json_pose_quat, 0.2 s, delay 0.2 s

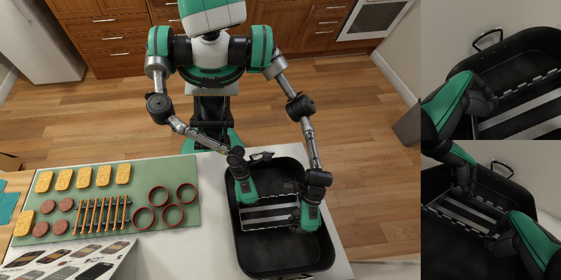R 604 181 42, -2 27 -96, 99 15 2, 0, tips 15 40 124, 16 56 126, 6 45 63, -10 43 56, -22 42 51. L 699 310 43, 6 -25 -97, -99 -15 -3, 0, tips 16 -37 125, 16 -54 125, 6 -45 63, -10 -42 56, -22 -42 51. Base. Camera 814 35 846, -51 -4 -86, -3 100 -2
{"right": {"position": [0.604, 0.181, 0.042], "rotation": [0.096, -0.645, -0.753, -0.094], "gripper": 0.000, "thumb": [0.015, 0.040, 0.124], "index": [0.016, 0.056, 0.126], "middle": [0.006, 0.045, 0.063], "ring": [-0.010, 0.043, 0.056], "little": [-0.022, 0.042, 0.051]}, "left": {"position": [0.699, 0.310, 0.043], "rotation": [0.075, 0.752, -0.646, 0.107], "gripper": 0.000, "thumb": [0.016, -0.037, 0.125], "index": [0.016, -0.054, 0.125], "middle": [0.006, -0.045, 0.063], "ring": [-0.010, -0.042, 0.056], "little": [-0.022, -0.042, 0.051]}, "base": [0.000, 0.000, 0.000]}

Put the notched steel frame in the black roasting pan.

{"right": {"position": [0.604, 0.180, 0.040], "rotation": [0.097, -0.644, -0.753, -0.094], "gripper": 0.009, "thumb": [0.015, 0.030, 0.124], "index": [0.015, 0.065, 0.125], "middle": [0.006, 0.046, 0.067], "ring": [-0.010, 0.042, 0.058], "little": [-0.022, 0.041, 0.052]}, "left": {"position": [0.699, 0.310, 0.042], "rotation": [0.076, 0.752, -0.646, 0.107], "gripper": 0.010, "thumb": [0.016, -0.028, 0.124], "index": [0.016, -0.064, 0.125], "middle": [0.006, -0.046, 0.067], "ring": [-0.010, -0.040, 0.059], "little": [-0.022, -0.041, 0.055]}}
